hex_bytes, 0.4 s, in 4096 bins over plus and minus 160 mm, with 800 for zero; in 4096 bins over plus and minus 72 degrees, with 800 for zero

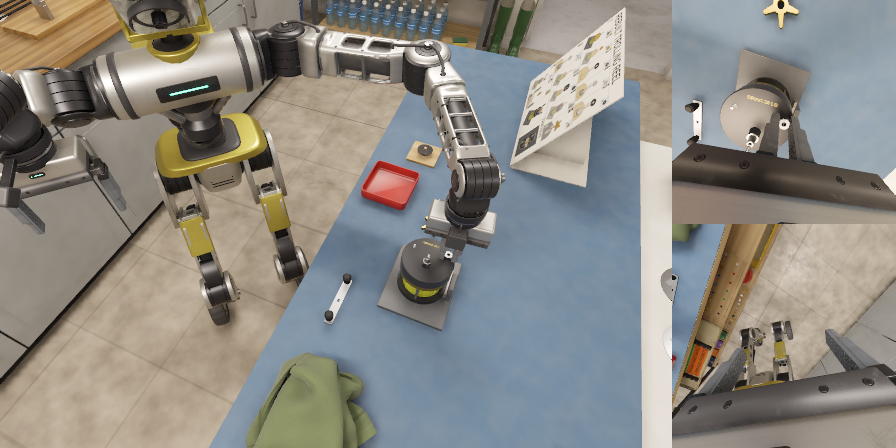R -408 484 397, 0 100 0, -93 0 -36, 110. L 206 671 436, 0 100 0, 94 0 -33, 13. Base. Camera 793, -2 79 61, 100 2 0

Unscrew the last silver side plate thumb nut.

8008008008008008000008008008007FF7FF7FABDD800800800
